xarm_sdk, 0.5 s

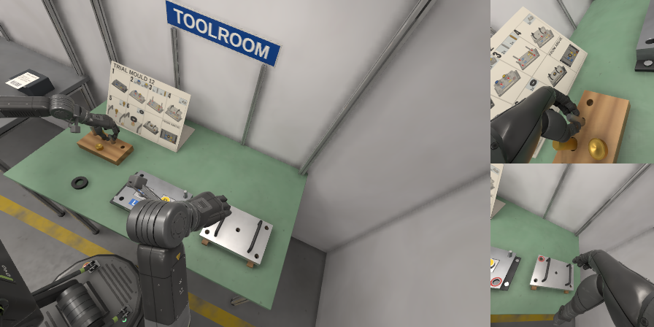R 474 -302 379, 0 0 -100, 100 0 0, 96, tips 15 -12 123, 21 106 124, 4 106 125, -13 107 122, -28 104 102. L 512 353 74, 0 0 -100, -95 31 0, 8, tips 16 -35 124, 24 -59 126, 6 -58 125, -10 -40 62, -21 -39 56. Base. Camera 325 -451 927, 53 28 -80, 66 -73 19
right.set_servo_cartesian([473.9, -302.2, 379.1, -179.9, 0.1, 89.9])
right.set_gripper_position(850)
right.move_thumb(14.9, -12.0, 123.1)
right.move_index(21.1, 105.6, 124.2)
right.move_middle(3.9, 106.3, 125.3)
right.move_ring(-12.5, 106.7, 121.6)
right.move_little(-28.1, 104.4, 102.2)
left.set_servo_cartesian([512.3, 353.1, 74.0, -179.9, -0.3, -107.9])
left.set_gripper_position(73)
left.move_thumb(15.6, -35.2, 124.3)
left.move_index(23.7, -59.0, 125.5)
left.move_middle(6.0, -57.9, 125.2)
left.move_ring(-9.5, -40.3, 62.3)
left.move_little(-20.9, -39.4, 55.8)
base.move(0.0, 0.0, 0.0)

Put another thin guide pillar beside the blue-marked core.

right.set_servo_cartesian([473.9, -302.2, 379.1, -179.9, 0.0, 89.9])
left.set_servo_cartesian([512.4, 342.0, 113.2, -179.9, -0.3, -107.9])
left.set_gripper_position(0)
left.move_thumb(16.4, -44.3, 121.7)
left.move_index(22.8, -54.5, 124.2)
left.move_middle(5.9, -54.2, 123.6)
left.move_ring(-9.5, -40.3, 58.1)
left.move_little(-20.7, -39.8, 52.8)
base.move(-0.1, 0.0, 0.0)
